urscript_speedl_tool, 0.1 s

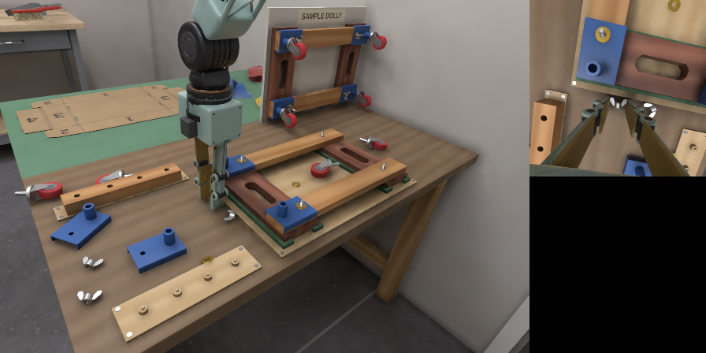R -96 471 639, -1 100 0, 67 0 -74, 37. Base. Camera 1297, 4 54 84, 100 -7 0

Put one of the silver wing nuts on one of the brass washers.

speedl(in_tool([0.009, 0.002, -0.120, 0.00, 0.00, 0.00]), a=5)
rq_move(217)
set_base([0.000, 0.000, 0.00])
